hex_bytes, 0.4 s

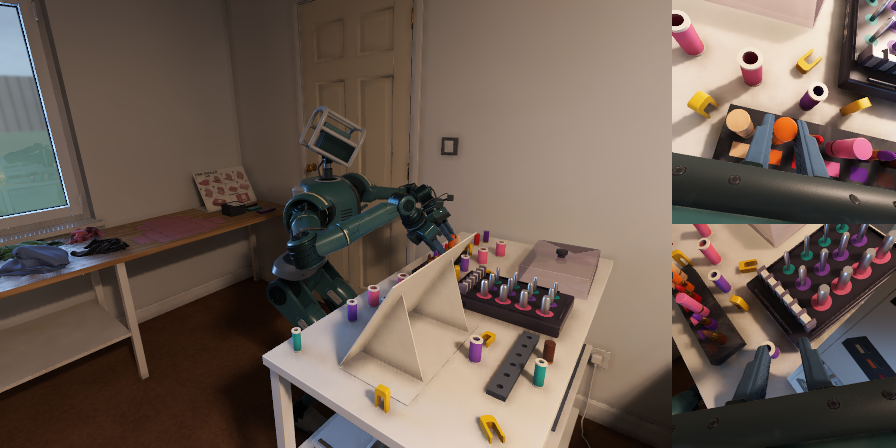R 299 420 1056, 59 77 24, 37 1 -93, 33. L 439 495 1371, 49 77 -41, -64 0 -77, 23. Base. Camera 603, -1 30 96, 100 3 0

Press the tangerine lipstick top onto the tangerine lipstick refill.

800800800800800800B3D7EA7FB823800800800E2A800800800
